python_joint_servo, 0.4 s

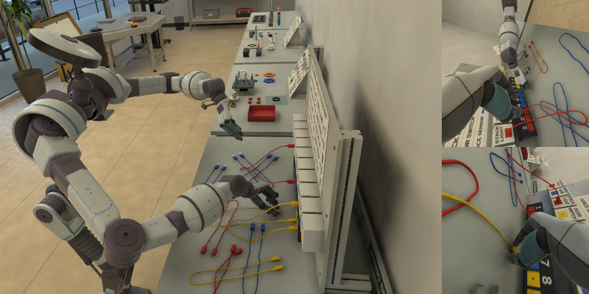R joints 79 37 -72 95 39 -38 -21, 841 -51 870, 63 -13 -76, 27 96 6, 9, tips 21 37 154, 23 79 155, 9 54 92. L joints 76 65 -50 122 81 -47 -53, 684 196 1078, 64 -5 -77, 0 100 -6, 9, tips 21 -37 153, 23 -78 155, 9 -54 93. Torso joints 481. Base. Camera 837 -1181 1830, -15 85 -50, 99 14 -6
right.servo_j([1.383, 0.653, -1.260, 1.659, 0.677, -0.658, -0.365])
right.gripper.move(0.009)
right.move_thumb(0.021, 0.037, 0.154)
right.move_index(0.023, 0.079, 0.155)
right.move_middle(0.009, 0.054, 0.092)
left.servo_j([1.320, 1.133, -0.875, 2.121, 1.419, -0.825, -0.922])
left.gripper.move(0.009)
left.move_thumb(0.021, -0.037, 0.153)
left.move_index(0.023, -0.078, 0.155)
left.move_middle(0.009, -0.054, 0.093)
torso.move(0.481)
base.move(0.000, 0.000, 0.000)

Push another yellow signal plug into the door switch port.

right.servo_j([1.383, 0.653, -1.260, 1.658, 0.677, -0.657, -0.365])
right.gripper.move(0.000)
right.move_thumb(0.022, 0.044, 0.154)
right.move_index(0.024, 0.073, 0.155)
left.gripper.move(0.008)
left.move_thumb(0.021, -0.038, 0.153)
left.move_index(0.024, -0.078, 0.154)
